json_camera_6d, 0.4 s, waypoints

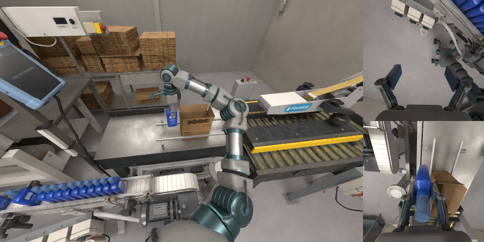R -52 -48 676, 0 71 71, -24 -69 69, 33. L -556 398 294, 0 69 72, 77 -46 44, 96. Base. Head -39 46. Camera 833, 0 -69 -72
{"right": {"position": [-0.052, -0.048, 0.676], "rotation": [-0.972, 0.166, -0.169, -0.237, -0.689, 0.685], "gripper": 0.033}, "left": {"position": [-0.556, 0.398, 0.294], "rotation": [-0.635, -0.556, 0.536, 0.773, -0.457, 0.441], "gripper": 0.096}, "base": [0.000, 0.000, 0.000], "head": [-0.687, 0.801]}

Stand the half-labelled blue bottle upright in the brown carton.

{"right": {"position": [0.052, -0.123, 0.751], "rotation": [-0.987, 0.114, -0.113, -0.161, -0.702, 0.694], "gripper": 0.000}, "left": {"position": [-0.556, 0.397, 0.294], "rotation": [-0.635, -0.556, 0.537, 0.772, -0.457, 0.441], "gripper": 0.096}, "base": [0.000, 0.000, 0.000], "head": [-0.685, 0.801]}
